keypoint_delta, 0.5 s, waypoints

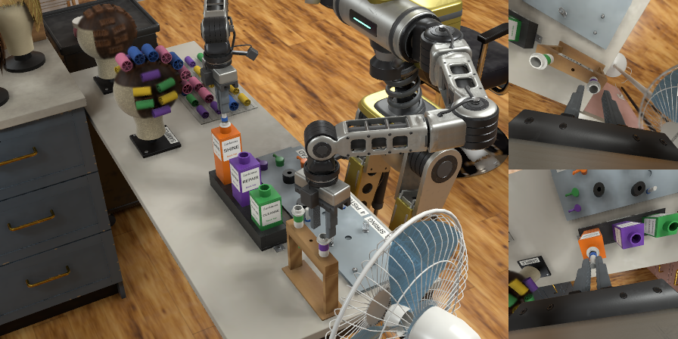R -141 940 1647, 0 100 0, 43 0 -90, 11. L 75 978 1199, 0 100 0, 65 0 -76, 34. Base. Camera 1979, -4 57 82, 100 7 0

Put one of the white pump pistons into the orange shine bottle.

R500517500503501497499501505 B500500500
